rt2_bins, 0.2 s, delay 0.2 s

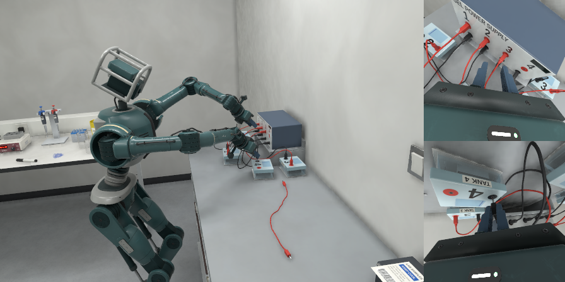R 617 157 92, 49 49 -71, -70 71 1, 11. L 600 328 197, 52 46 -71, 67 -75 1, 30. Base. Camera 625 -1452 765, -13 93 -34, 99 12 -6

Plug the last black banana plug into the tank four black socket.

0 127 128 125 128 128 128 255 128 128 128 128 128 128 186 128 128 128
